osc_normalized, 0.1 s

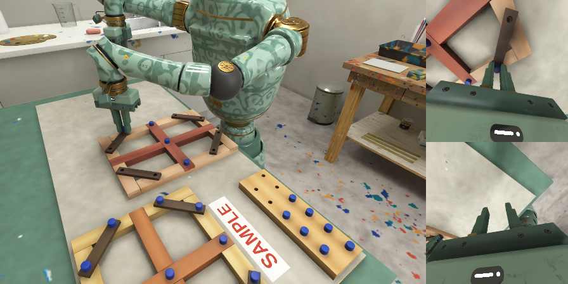R 385 -279 140, 1 -1 -100, -84 -55 0, 36. L 574 10 49, 1 -1 -100, 54 -84 1, 14. Base. Camera 839 612 454, -59 -54 -60, -68 73 1

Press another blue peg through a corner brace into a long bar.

[0.000, 0.000, 0.000, 0.000, 0.000, 0.000, 0.35, 0.000, 0.000, 0.000, 0.000, 0.000, 0.000, 1.00, 0.000, 0.000, 0.000]
